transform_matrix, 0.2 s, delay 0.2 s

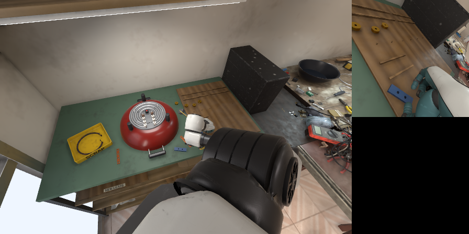R 210 -512 32, 0 0 -100, -16 -99 0, 17, tips 17 24 107, 17 69 107, 6 44 74, -10 40 66, -21 39 60. Base. Head -51 51. Camera 37 -65 732, 40 -49 -78, -78 -63 0
matrix: 0.987 -0.160 -0.001 0.210 -0.160 -0.987 0.002 -0.512 -0.001 -0.002 -1.000 0.032; gripper: 0.017; thumb: 0.017 0.024 0.107; index: 0.017 0.069 0.107; middle: 0.006 0.044 0.074; ring: -0.010 0.040 0.066; little: -0.021 0.039 0.060
base: 0.000 0.000 0.000
head: -0.890 0.888

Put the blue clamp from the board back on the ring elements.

matrix: 0.987 -0.158 0.000 0.211 -0.158 -0.987 0.001 -0.512 0.000 -0.001 -1.000 0.032; index: 0.017 0.068 0.108; middle: 0.006 0.044 0.075; ring: -0.009 0.040 0.066; little: -0.021 0.040 0.060
